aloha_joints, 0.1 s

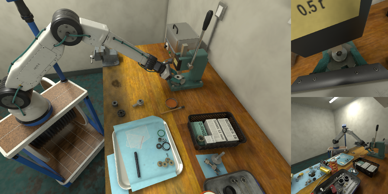R joints -52 47 84 68 -15 122, 809 627 910, 68 48 -56, 58 -82 0, 68. Camera 1033 -82 1557, -36 54 -76, 83 55 0
[-0.916, 0.814, 1.470, 1.194, -0.267, 2.133, 0.62]

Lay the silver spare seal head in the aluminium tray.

[-0.915, 0.817, 1.465, 1.196, -0.266, 2.130, 0.62]
